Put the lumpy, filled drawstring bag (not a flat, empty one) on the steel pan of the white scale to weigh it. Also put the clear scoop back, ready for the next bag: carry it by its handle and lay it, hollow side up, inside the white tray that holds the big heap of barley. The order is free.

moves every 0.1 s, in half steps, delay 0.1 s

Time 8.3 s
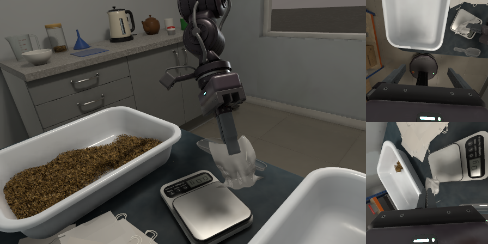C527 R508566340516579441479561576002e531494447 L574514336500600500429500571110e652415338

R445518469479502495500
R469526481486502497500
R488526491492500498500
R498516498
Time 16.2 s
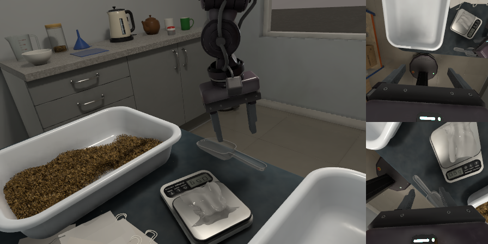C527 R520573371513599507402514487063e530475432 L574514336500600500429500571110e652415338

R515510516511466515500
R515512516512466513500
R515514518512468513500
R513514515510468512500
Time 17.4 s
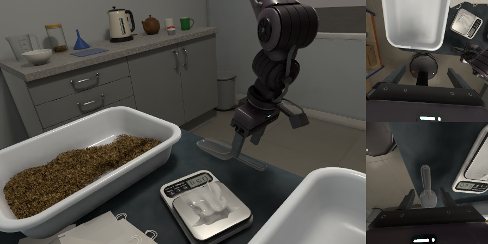C527 R525587379480595524423500436063e531476421 L574514336500600500429500571110e652415338

hold
R502522502500502500500
R500546502500502500493
R502548502
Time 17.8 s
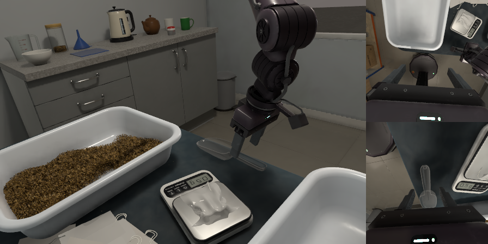C527 R525589380481595524423500436063e531478420 L574514336500600500429500571110e652415338

R502536502
R502520502
hold
R502498500500500500493
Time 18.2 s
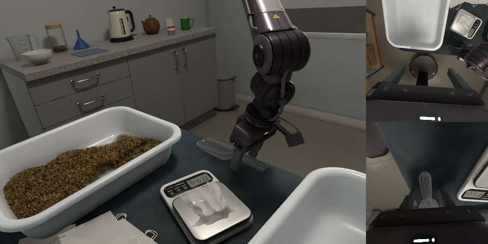C527 R525597380481595524423500437056e532483418 L574514336500600500429500571110e652415338

hold
R502498500500500500493
hold
R504498501500500502493
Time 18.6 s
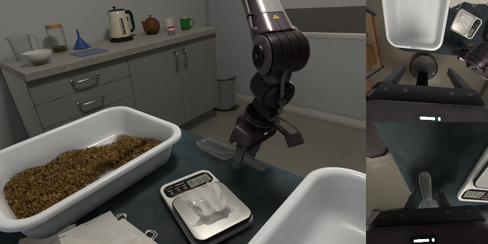C527 R525597380481595524423501437042e532483419 L574514336500600500429500571110e652415338

hold
R502498500500500500493
hold
R502498500500500500493
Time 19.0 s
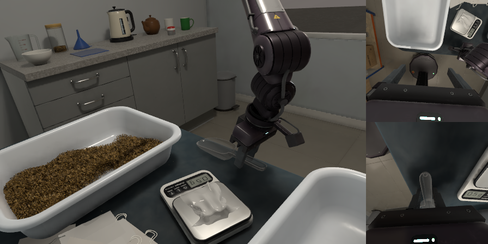C527 R525597380480595524423500437028e532483419 L574514336500600500429500571110e652415338

hold
R502498500500500500493
hold
R502498500500500500493
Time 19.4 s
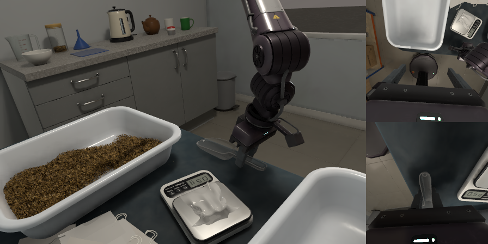C527 R525597380481595524423500437021e532483419 L574514336500600500429500571110e652415338

R502498500500500500504
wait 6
R502476498
R502452498
R504428501500498500500e497460516
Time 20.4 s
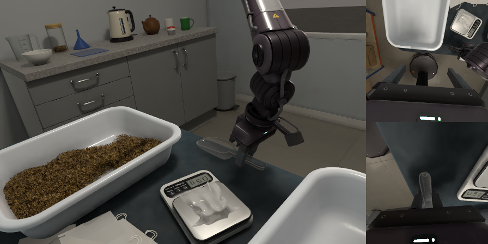C527 R525594380481595524423500437021e531480420 L574514336500600500429500571110e652415338

R502412500500492500500e498450520
R491404502500482500500e500442529
R480406506502474500500
R457420511502470500500
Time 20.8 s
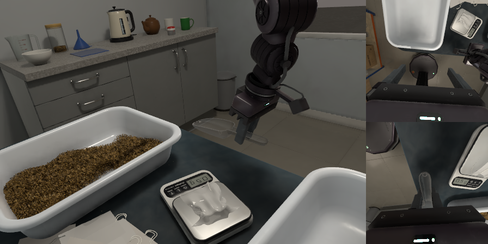C527 R524578380479595522427500431021e531471425 L574514336500600500429500571110e652415338

R433442518500470500500
R415468522500470500500
R407486524500468502500
R405494524500468502500
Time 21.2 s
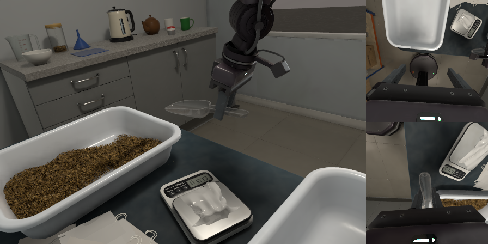C527 R510565383475595517445500416021e531465436 L574514336500600500429500571110e652416338

R405496524500468502500
R407496522500468502500e497524530
R407498522500468502500e496532526
R406500526502470500500e497532514
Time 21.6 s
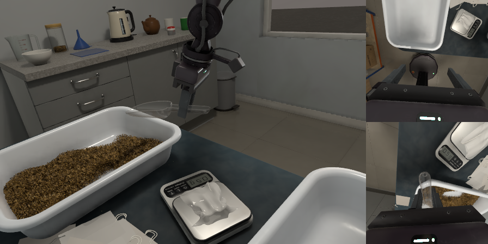C527 R485564389471595509470500405021e531469446 L574514336500600500429500571110e652415338

R407504524502468500500e496528499
R413520522500468502500e495532493
R424538518500470502500e497536487
R450554514500478502500e495536476
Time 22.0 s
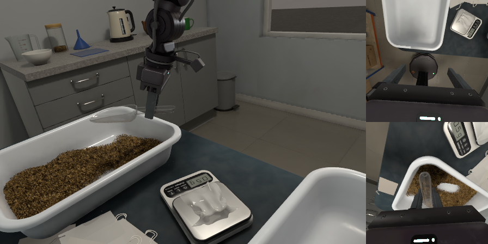C527 R467567394470595503490500400021e530473447 L574514336500600500429500571110e652415338

R476562505500486502500e496532472
R494554501500492502500
R502538498
R504518499
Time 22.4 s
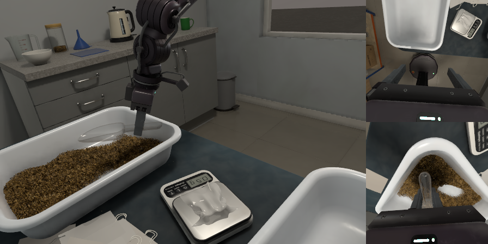C527 R459580396469595499502500400021e529480443 L574514336500600500429500571110e652415338

hold
hold
hold
hold
R504512501
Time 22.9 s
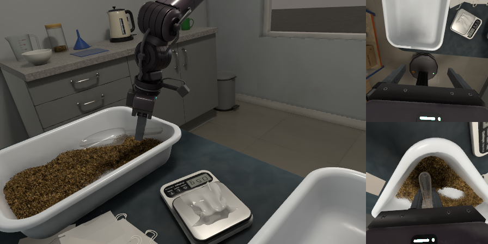C527 R459582396469595499502500400021e529481442 L574514336500600500429500571110e652415338

R504528501
R504530499
R502526498
R502518498
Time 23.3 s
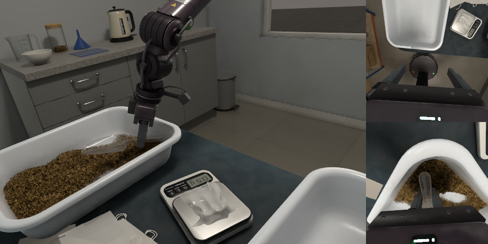C527 R459589395469595499502500400021e529485440 L574514336500600500429500571110e652415338

R504512501
R504504501
hold
hold
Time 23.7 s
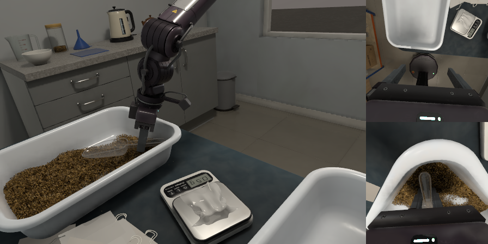C527 R459591395469595499502500400021e530486439 L574514336500600500429500571110e652415338

hold
R504500501500500498529
hold
hold
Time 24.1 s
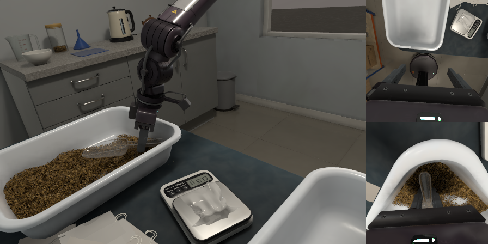C527 R459591395469595499502500400021e530486439 L574514336500600500429500571110e652415338

hold
hold
hold
R504492501
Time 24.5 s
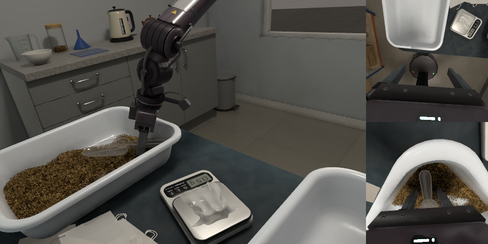C527 R459591396469595499502500400050e530486439 L574514336500600500429500571110e652415338

R504476501
R504458501
R504438501
R506424501500500500540
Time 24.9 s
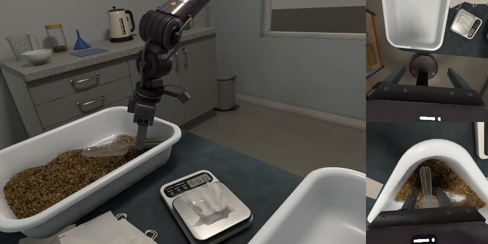C527 R459585396469595499502500400050e529484441 L574514336500600500429500571110e652415338

R508420500500500500540
R512428501500500500540
R510442500500500500540
R508456502500500500540
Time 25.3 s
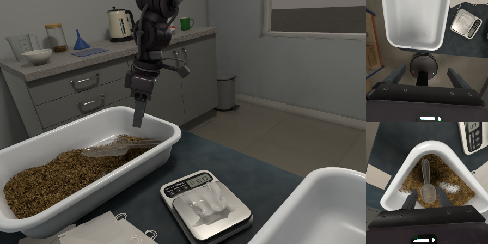C527 R461568396469595499502500400060e530476448 L574514336500600500429500571110e652415338

R506476501502500500540
R504492499502500500536
R502498498500500500500
hold
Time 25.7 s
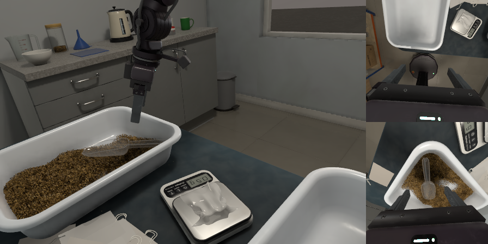C527 R461565396469595500502500400090e530474448 L574514336500600500429500571110e652415338

hold
hold
hold
hold
hold
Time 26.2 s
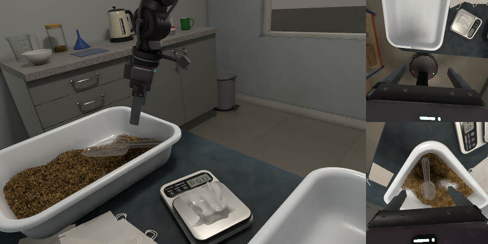C527 R461565396469595499502500400110e530475448 L574514336500600500429500571110e652415338

hold
hold
hold
hold
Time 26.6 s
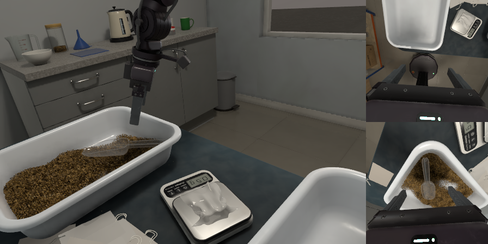C527 R461565396469595499502500400110e530475448 L574514336500600500429500571110e652415338

hold
hold
hold
hold
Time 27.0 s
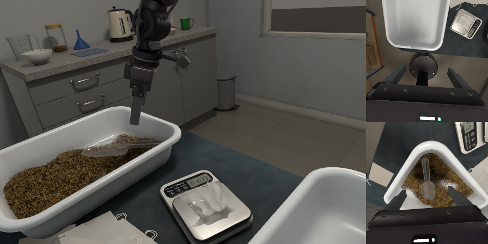C527 R461565396469595499502500400110e530475448 L574514336500600500429500571110e652415338

done
